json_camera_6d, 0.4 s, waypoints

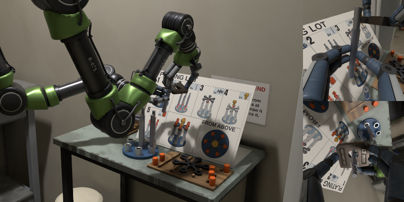R 93 -51 1211, -21 84 50, -86 8 -50, 58, tips 0 -38 145, 12 37 146, -12 37 146. L 50 -16 1283, 98 16 12, 2 52 -85, 8, tips 0 12 144, 12 -13 147, -12 -13 146. Camera 1389, 3 -96 -28
{"right": {"position": [0.093, -0.051, 1.211], "rotation": [0.459, 0.542, -0.705, -0.862, 0.080, -0.500], "gripper": 0.058, "thumb": [0.000, -0.038, 0.145], "index": [0.012, 0.037, 0.146], "middle": [-0.012, 0.037, 0.146]}, "left": {"position": [0.050, -0.016, 1.283], "rotation": [0.200, -0.836, -0.511, 0.019, 0.524, -0.851], "gripper": 0.008, "thumb": [0.000, 0.012, 0.144], "index": [0.012, -0.013, 0.147], "middle": [-0.012, -0.013, 0.146]}}

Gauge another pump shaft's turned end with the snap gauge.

{"right": {"position": [0.082, -0.069, 1.231], "rotation": [0.460, 0.552, -0.695, -0.863, 0.094, -0.496], "gripper": 0.043, "thumb": [0.000, -0.006, 0.136], "index": [0.012, 0.010, 0.139], "middle": [-0.012, 0.010, 0.139]}, "left": {"position": [0.051, -0.016, 1.281], "rotation": [0.198, -0.835, -0.514, 0.017, 0.527, -0.850], "gripper": 0.000, "thumb": [0.000, -0.012, 0.132], "index": [0.012, 0.012, 0.134], "middle": [-0.012, 0.011, 0.133]}}
